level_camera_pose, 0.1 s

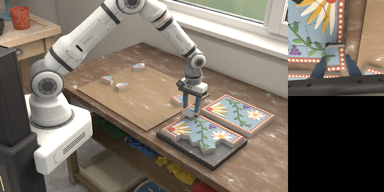R 205 795 1267, 0 100 0, -78 0 62, 46. Base. Camera 873, 0 51 86, 100 -1 0
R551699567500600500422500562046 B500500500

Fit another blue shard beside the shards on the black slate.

R552700566501600500429500571035
